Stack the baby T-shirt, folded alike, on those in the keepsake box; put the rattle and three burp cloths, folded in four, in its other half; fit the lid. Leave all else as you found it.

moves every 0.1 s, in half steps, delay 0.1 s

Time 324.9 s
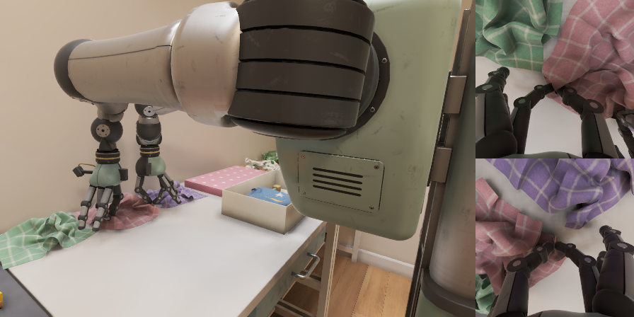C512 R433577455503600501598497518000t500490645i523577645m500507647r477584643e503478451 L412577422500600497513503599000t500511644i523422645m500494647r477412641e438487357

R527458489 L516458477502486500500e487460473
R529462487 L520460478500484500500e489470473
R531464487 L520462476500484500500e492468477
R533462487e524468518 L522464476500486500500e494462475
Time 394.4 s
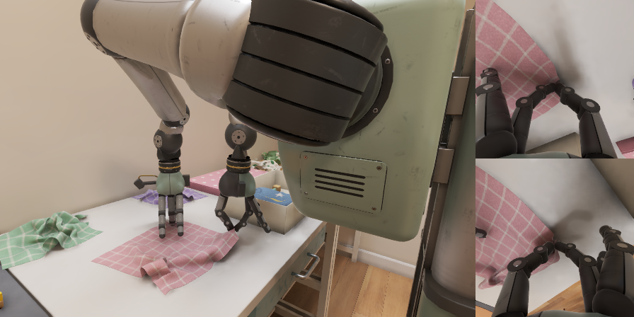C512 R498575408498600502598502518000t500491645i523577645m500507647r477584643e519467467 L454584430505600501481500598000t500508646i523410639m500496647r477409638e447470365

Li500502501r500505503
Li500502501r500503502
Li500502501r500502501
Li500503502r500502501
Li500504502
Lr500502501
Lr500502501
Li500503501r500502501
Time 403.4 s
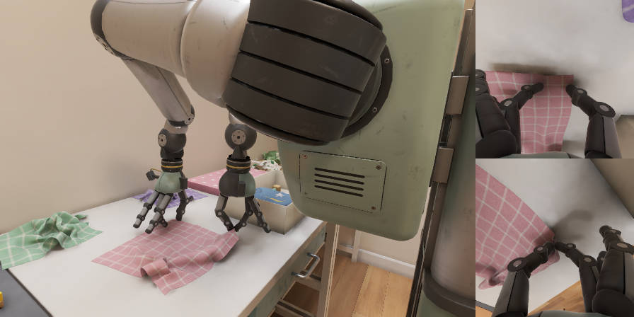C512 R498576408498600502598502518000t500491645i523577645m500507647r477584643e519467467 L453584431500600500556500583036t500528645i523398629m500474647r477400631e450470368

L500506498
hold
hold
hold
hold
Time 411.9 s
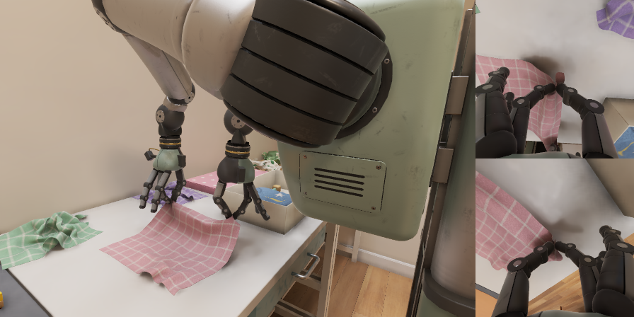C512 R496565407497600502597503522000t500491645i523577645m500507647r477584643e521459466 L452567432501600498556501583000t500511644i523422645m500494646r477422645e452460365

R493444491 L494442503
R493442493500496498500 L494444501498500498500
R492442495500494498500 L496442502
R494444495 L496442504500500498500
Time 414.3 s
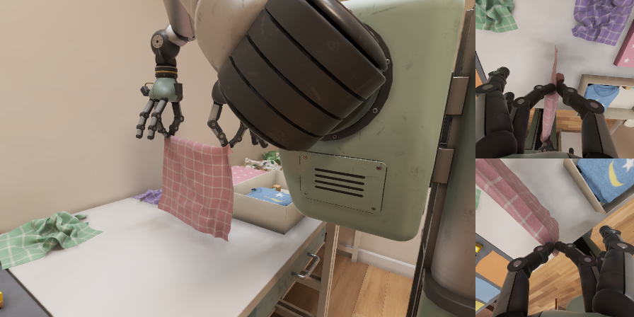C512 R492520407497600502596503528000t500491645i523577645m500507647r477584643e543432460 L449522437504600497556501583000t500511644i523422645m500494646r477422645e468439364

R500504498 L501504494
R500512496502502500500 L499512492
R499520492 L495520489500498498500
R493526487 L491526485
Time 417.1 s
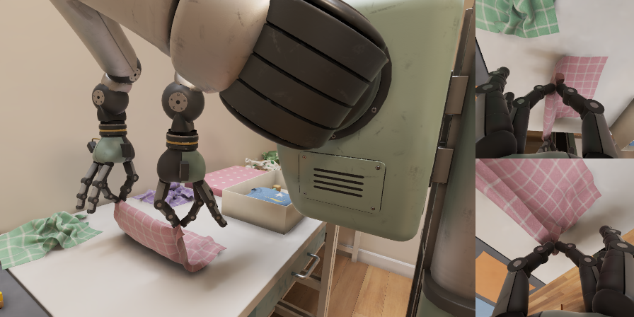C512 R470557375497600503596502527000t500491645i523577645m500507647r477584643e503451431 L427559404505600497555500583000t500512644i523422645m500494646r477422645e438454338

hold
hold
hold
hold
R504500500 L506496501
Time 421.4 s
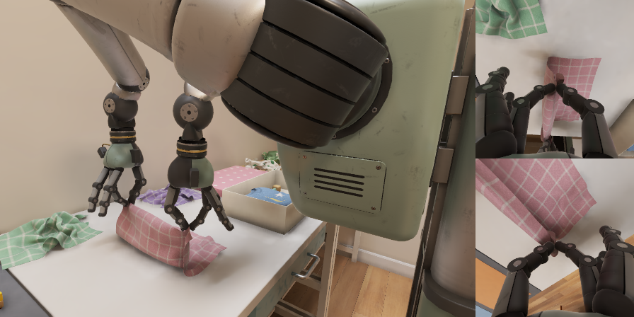C512 R474562381497600502596502527000t500491645i523577645m500507647r477584643e504453436 L430564411505600497556500583000t500512644i523422645m500494646r477422645e439457345

R520520526 L517518528500500502500
R520520524 L518520526498500502500
R520520524 L516520526498500502500
R518520524 L516520526498500504500
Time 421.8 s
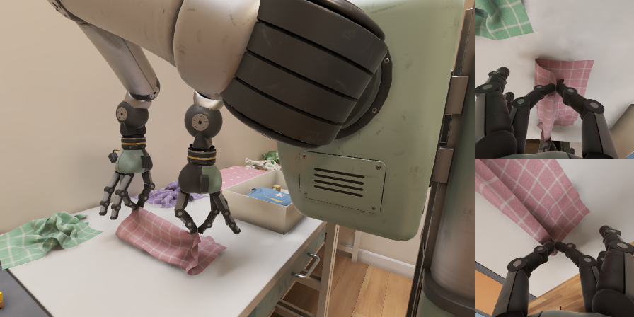C512 R478567387496600502596503527000t500491645i523577645m500507647r477584643e506455442 L434568417503600495556502583000t500511644i523422645m500494646r477422645e441461352

R516522524 L516522524498500504500
R516524524 L516522524498500504500
R516524520 L514524521496500504500
R514526517 L512526519
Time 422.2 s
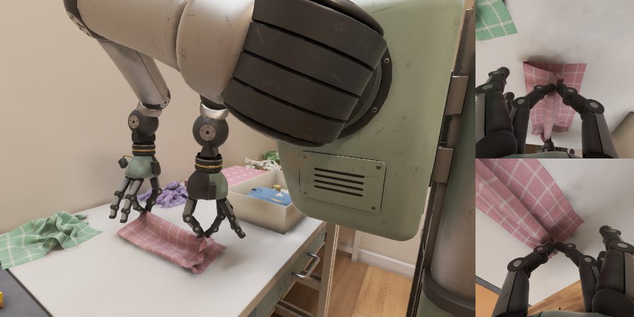C512 R481572392496600502596503527000t500490645i523577645m500507647r477584643e507458446 L437574422501600493556505583000t500511644i523422645m500494646r477422645e445465360

R511524515 L511524515
R509522511 L509520511
R505516507 L506514505
R504512502e498504500 L504510502
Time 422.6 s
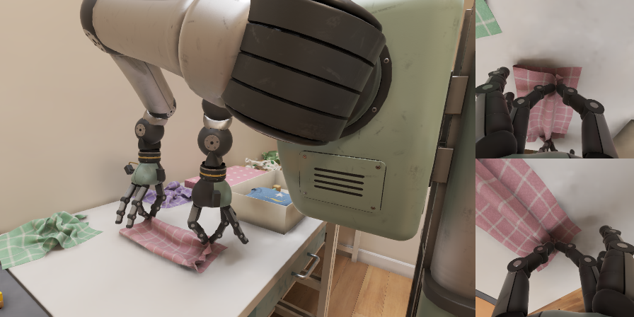C512 R483578395497600502596503527000t500490645i523577645m500507647r477584643e506462449 L439579425501600492556507582000t500511644i523422645m500494646r477422645e447469365

L504504500
hold
hold
L500498500
hold
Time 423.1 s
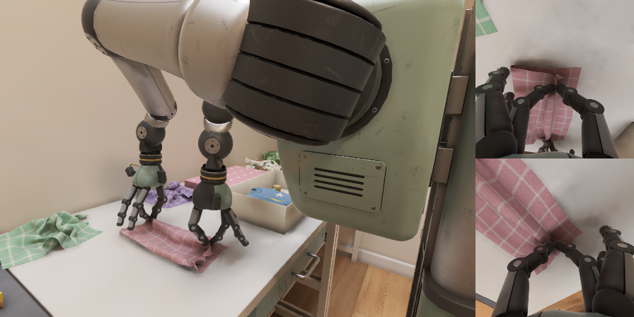C512 R484579395496600502596503527000t500491645i523577645m500507647r477584643e506462449 L439580426500600492556506583000t500511644i523422645m500494646r477422645e448471365

hold
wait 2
L500498496
R500500498
hold
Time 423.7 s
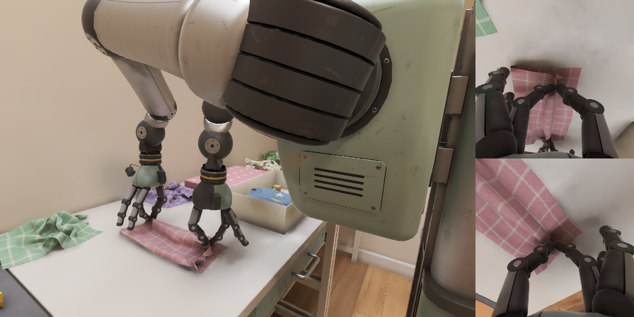C512 R483579396496600502596503527000t500491645i523577645m500507647r477584643e506462449 L439580426500600492556506582000t500511644i523422645m500494646r477422645e447471365

L502498498498500500500
hold
hold
L500500498
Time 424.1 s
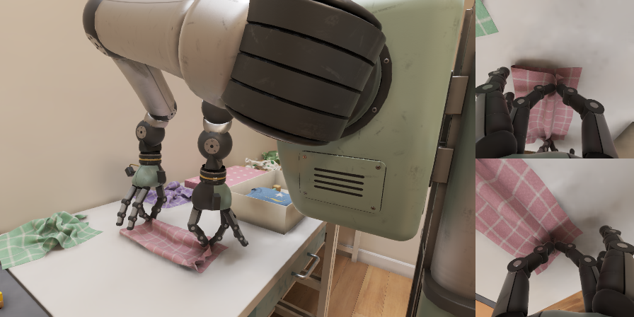C512 R483579395496600502596503527000t500491645i523577645m500507647r477584643e506462449 L439580426501600491556507582000t500511644i523422645m500494646r477422645e448471366

hold
hold
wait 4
R502498498500498498500
R500500496 L500498498
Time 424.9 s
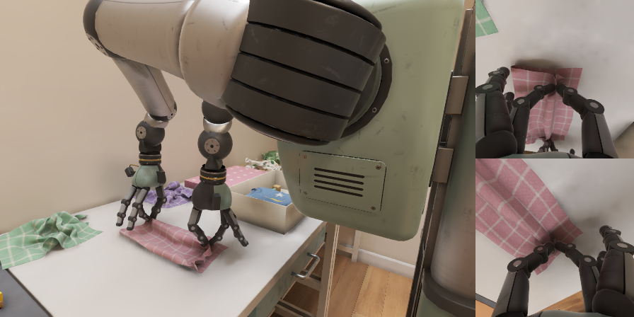C512 R483579395496600502596503527000t500491645i523577645m500507647r477584643e506462449 L439580425501600491556507582000t500511644i523422645m500494646r477422645e448471366

R500500496502498498500 L498500496
R500502496502498498500 L498502496
R499502494502496498500 L498502496
R501502494504496498500 L498502496
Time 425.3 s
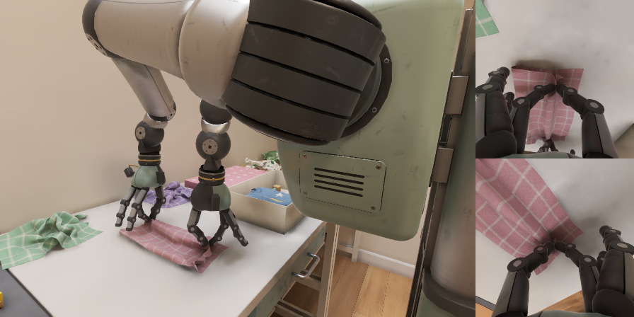C512 R483580395498600503596501529000t500491645i523577645m500507647r477584643e505462447 L439581425501600491556507582000t500511644i523422645m500494646r477422645e448471366

R501502494504496498500 L497502494
R499502494504496496500
R499502494502494496500 L498500496e492514495
R501502494502494498500 L498502496e490518495
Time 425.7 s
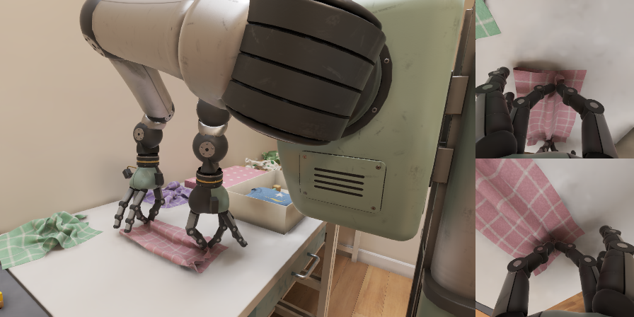C512 R483580394500600506595498532000t500490645i523577645m500507647r477584643e503462444 L438581424501600491556507582000t500511644i523422645m500494646r477422645e447471365

R498502496502494498500 L499502494
R498502496502494498500 L499500494
R501502494500494498500 L499500494
R501502494500494500500 L499500494
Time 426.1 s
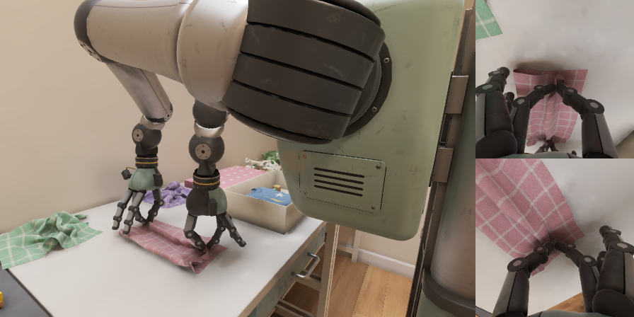C512 R482581393501600507593496536000t500490645i523577645m500507647r477584643e502463442 L437582423501600491556507582000t500511644i523422645m500494646r477422645e445473364

R500502496502494500500 L498502496
R500502496502494498500 L498502496
R500502496502494498500
R500502498502494498500 L500500498
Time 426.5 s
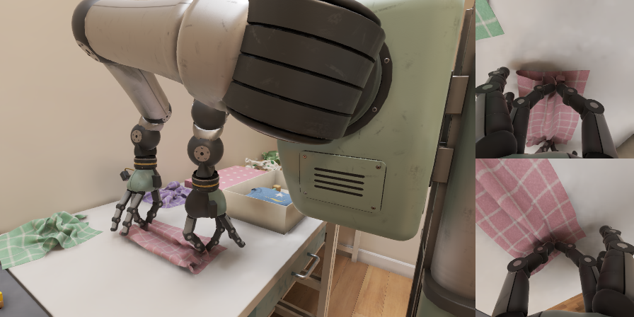C512 R482581392502600508591495540000t500490645i523577645m500507647r477584643e501463440 L437582422501600491556507582000t500511644i523422645m500494646r477422645e445473363

hold
R504500500500496500500 L502500500
R508502505 L506500505
R509502511 L507500509
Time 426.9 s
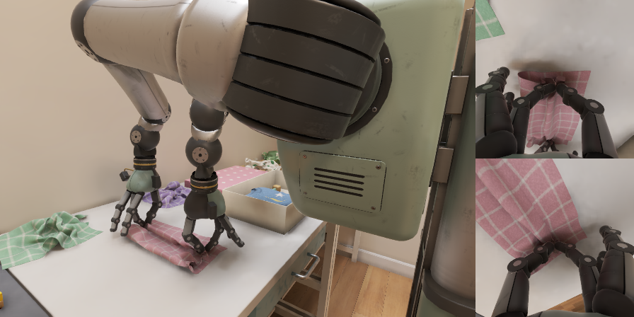C512 R482582392502600509590494544000t500490645i523577645m500507647r477584643e501463439 L437583422501600491556507582000t500511644i523422645m500494646r477422645e445474364

R511500513 L509500511
R511498511 L509500509
R509498511 L509498509
R509498511 L507498509
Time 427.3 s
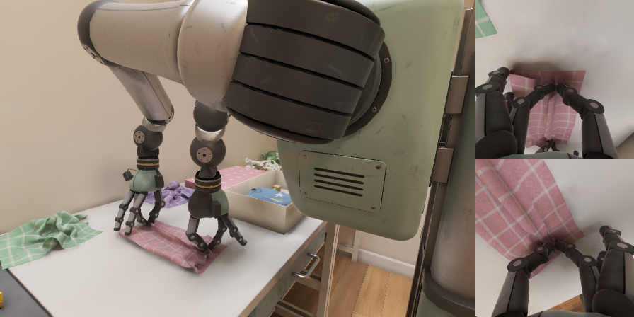C512 R483582395502600509590494544000t500490645i523577645m500507647r477584643e502463441 L438583425501600491556507582000t500511644i523422645m500494646r477422645e446474365

R509500509 L507498507
R507500507 L506498505
R506498505 L504498504
R504498502 L504498502
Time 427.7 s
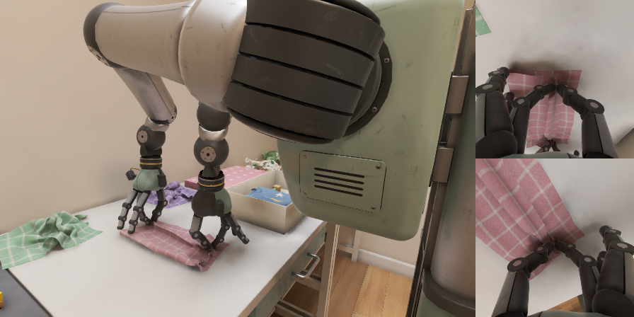C512 R485582397502600509590494544000t500490645i523577645m500507647r477584643e503463443 L439583426501600491556507582000t500511644i523422645m500494646r477422645e447475367

hold
hold
hold
R502500500 L500500500502500502500
R502500500498498500500
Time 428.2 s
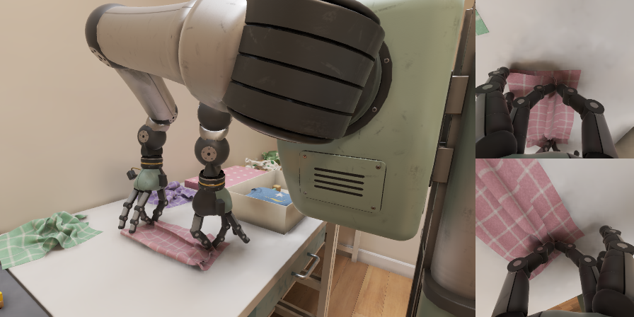C512 R485582398502600509590494544000t500490645i523577645m500507647r477584643e503462444 L440583427501600491556507582000t500511644i523422645m500494646r477422645e448475367

L502498498502500500500
R504500498498496500500
R504502498496496500500 L502500498504500500500
R502502498496496502500
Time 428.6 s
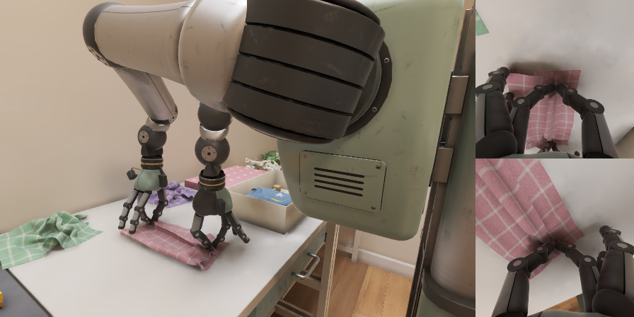C512 R485582398502600508589495546000t500490645i523577645m500507647r477584643e503463445 L440583427500600492556506583000t500511644i523422645m500494646r477422645e447474366

R502500498496494502500 L500500498504500500500
R502500500496494502500 L502500498504500500500
R502502500496496502500 L502500498504498500500
R504502498496496500500
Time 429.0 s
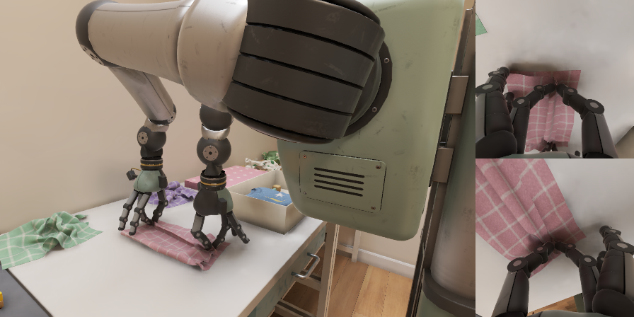C512 R485583398500600505587497549000t500490645i523577645m500507647r477584643e505463447 L440583427500600495556504583000t500511644i523422645m500494646r477422645e445474364

R502500498498496500500 L500500498502500500500
R502500498498498500500
hold
hold
